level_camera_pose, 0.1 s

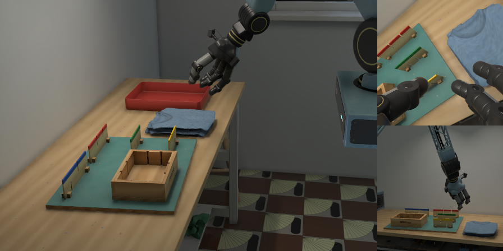R 23 530 1779, -64 76 10, 61 43 66, 32, tips 0 -29 176, 30 55 179, 0 26 178, -30 56 179. Camera 755, -1 36 93, 100 3 0
R506632695436576510561543566032t500500500i500500500m500500500r500500500

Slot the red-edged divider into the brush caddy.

R500633693441580511566541563032i500496499r500496499
